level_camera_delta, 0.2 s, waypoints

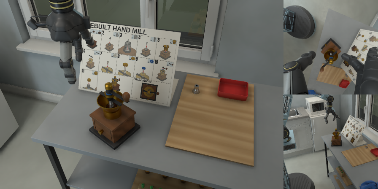R -215 460 669, 0 100 0, 1 0 100, 82, tips 0 -61 176, 30 119 162, 0 45 175, -30 119 162. Base. Camera 769, -2 66 75, 100 3 0

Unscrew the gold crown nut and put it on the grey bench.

R550485505500532500482t500509500i500505495m500489485r500505495 B500500500
